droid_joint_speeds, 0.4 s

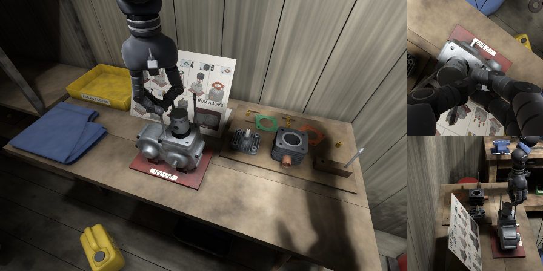R joints 127 2 -96 113 -70 32 91, 508 208 281, 0 0 -100, -40 92 0, 0, tips 0 -7 176, 15 4 176, -15 3 176. Torso joints 611. Base. Camera 133 14 606, 66 15 -74, 21 -98 0

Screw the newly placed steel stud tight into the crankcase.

[-0.12, 0.03, 0.12, 0.01, -0.16, -0.05, 1.78, 1.00, 0.000, 0.002, -0.003, 0.000, -0.005, -0.001, 0.000, -0.003, -0.001, 0.002, 0.000, 0.000, 0.000]
